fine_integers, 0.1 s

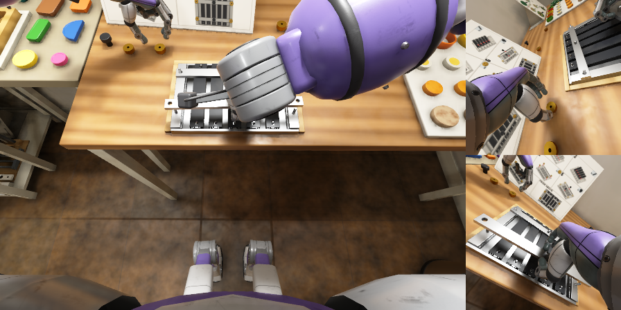R 393 -6 56, 0 2 -100, 100 1 0, 9, tips 18 30 107, 20 62 108, 6 45 63, -10 43 56. L 600 195 54, 0 -1 -100, -40 91 -1, 38, tips 15 -20 125, 24 -73 125, 6 -73 126, -10 -40 66. Base. Head 0 69. Camera 132 0 434, 36 0 -93, 0 -100 0
39293,-645,5552,-22049,-22229,-208,879,1832,3006,10677,1954,6235,10804,614,4536,6274,-997,4297,5610,59961,19456,5360,6468,-30698,106,3762,1522,-2028,12456,2354,-7306,12508,596,-7273,12560,-980,-4015,6584,0,0,0,-10,12004

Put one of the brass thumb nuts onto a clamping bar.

39191,-640,5052,-22056,-22177,-226,0,1853,4138,10078,1988,5065,10183,616,4544,6276,-996,4305,5612,59963,19469,5060,6351,-30752,-17,3791,1534,-1997,12460,2330,-7372,12592,594,-7292,12565,-980,-4011,6519,11,-1,0,-11,11999
